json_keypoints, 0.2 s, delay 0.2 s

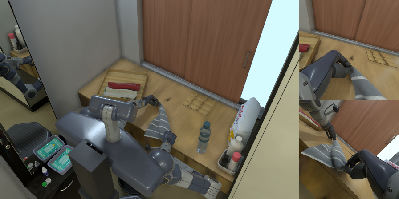R 447 -19 846, 50 20 -85, 79 30 53, 0, tips 17 46 121, 22 59 126, 4 55 124, -13 51 122, -28 53 109. L 661 205 840, 45 -65 -62, -87 -48 -13, 0, tips 10 -53 120, 20 -46 123, 4 -59 129, -13 -52 122, -28 -54 110. Base. Camera -413 -544 2235, 55 43 -72, 60 -80 -1
{"right": {"points": [387.7, -42.1, 947.5, 439.4, -21.6, 840.7, 455.2, -15.5, 851.4], "thumb": [16.8, 46.2, 121.4], "index": [21.7, 58.8, 126.0], "middle": [4.3, 54.8, 124.4], "ring": [-12.6, 51.2, 121.7], "little": [-27.7, 53.1, 109.4]}, "left": {"points": [606.7, 282.6, 913.8, 651.9, 200.3, 838.3, 669.2, 209.9, 841.0], "thumb": [10.1, -52.6, 119.9], "index": [19.8, -46.2, 123.1], "middle": [3.6, -59.1, 128.8], "ring": [-12.7, -51.5, 121.8], "little": [-28.3, -54.4, 109.5]}, "base": [0.0, 0.0, 0.000]}

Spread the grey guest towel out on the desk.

{"right": {"thumb": [18.1, 61.2, 114.0], "index": [20.2, 43.3, 119.9], "middle": [4.6, 49.6, 121.8], "ring": [-12.6, 51.5, 121.6], "little": [-27.7, 53.0, 109.4]}, "left": {"points": [606.8, 282.9, 914.0, 644.0, 196.3, 837.3, 677.3, 214.6, 842.4], "thumb": [16.0, -29.5, 124.7], "index": [20.8, -60.9, 125.4], "middle": [3.8, -61.2, 124.6], "ring": [-12.6, -61.4, 121.8], "little": [-27.5, -64.3, 109.1]}}
